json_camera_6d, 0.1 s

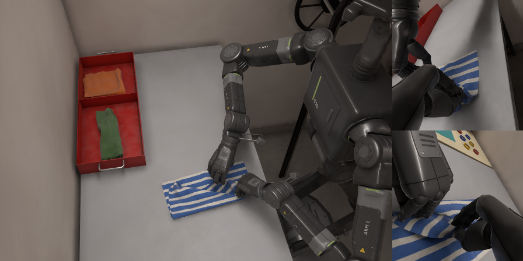R 98 177 1375, -4 67 74, -45 65 -61, 0, tips 11 51 119, 21 58 126, 2 59 127, -13 49 121, -27 51 110. L 188 222 1368, -8 54 84, 61 69 -38, 0, tips 14 -52 121, 23 -55 127, 2 -52 127, -13 -47 121, -28 -49 109. Base. Camera 1234, 0 -62 -79
{"right": {"position": [0.098, 0.177, 1.375], "rotation": [0.892, 0.357, -0.277, -0.451, 0.648, -0.615], "gripper": 0.000, "thumb": [0.011, 0.051, 0.119], "index": [0.021, 0.058, 0.126], "middle": [0.002, 0.059, 0.127], "ring": [-0.013, 0.049, 0.121], "little": [-0.027, 0.051, 0.110]}, "left": {"position": [0.188, 0.222, 1.368], "rotation": [0.785, -0.485, 0.386, 0.615, 0.690, -0.383], "gripper": 0.000, "thumb": [0.014, -0.052, 0.121], "index": [0.023, -0.055, 0.127], "middle": [0.002, -0.052, 0.127], "ring": [-0.013, -0.047, 0.121], "little": [-0.028, -0.049, 0.109]}, "base": [0.000, 0.000, 0.000]}

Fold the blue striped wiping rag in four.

{"right": {"position": [0.102, 0.159, 1.376], "rotation": [0.840, 0.427, -0.336, -0.542, 0.615, -0.573], "gripper": 0.000, "thumb": [0.020, 0.076, 0.104], "index": [0.020, 0.034, 0.115], "middle": [0.004, 0.042, 0.119], "ring": [-0.013, 0.049, 0.121], "little": [-0.027, 0.051, 0.110]}, "left": {"position": [0.189, 0.222, 1.368], "rotation": [0.784, -0.485, 0.387, 0.615, 0.689, -0.383], "gripper": 0.000, "thumb": [0.021, -0.082, 0.101], "index": [0.018, -0.026, 0.113], "middle": [0.005, -0.038, 0.118], "ring": [-0.013, -0.047, 0.121], "little": [-0.028, -0.049, 0.109]}, "base": [0.000, 0.000, 0.000]}
